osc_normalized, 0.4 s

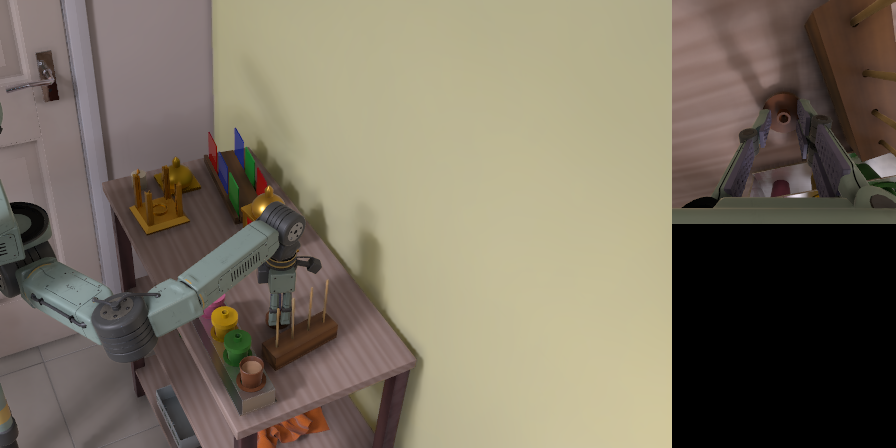R 684 -243 32, 0 0 -100, -31 -95 0, 31. Base. Camera 117 -1295 1288, 42 64 -64, 87 -49 8

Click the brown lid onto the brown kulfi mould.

[0.003, 0.001, -0.006, 0.000, 0.000, 0.000, 1.00, 0.000, 0.000, 0.000]
